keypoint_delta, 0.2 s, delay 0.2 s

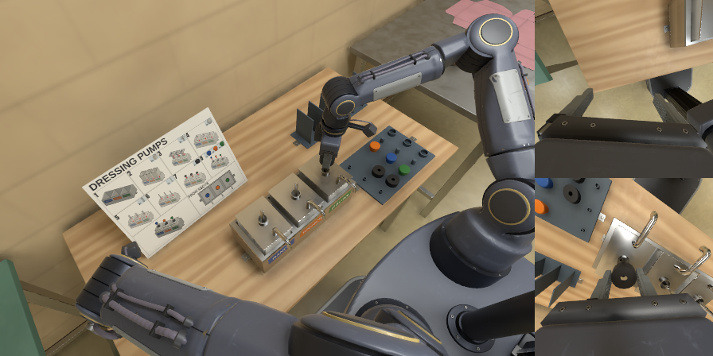R 142 689 522, 0 100 -1, -27 0 -96, 43. L -207 602 89, 0 100 0, 94 0 34, 110. Base. Camera 906, -4 83 55, 100 5 0

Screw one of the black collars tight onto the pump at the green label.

R501503500497499487504499512 L500500500 B500500500
